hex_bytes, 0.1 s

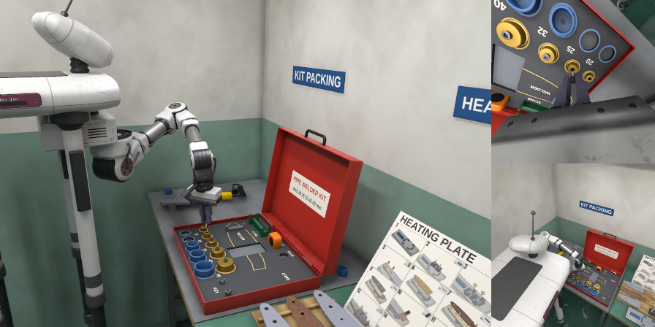R -129 583 1193, 4 100 8, -91 0 41, 11. Base. Camera 676, 0 30 95, 100 -1 0

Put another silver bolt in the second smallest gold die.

80780284D800800800FFF800800800
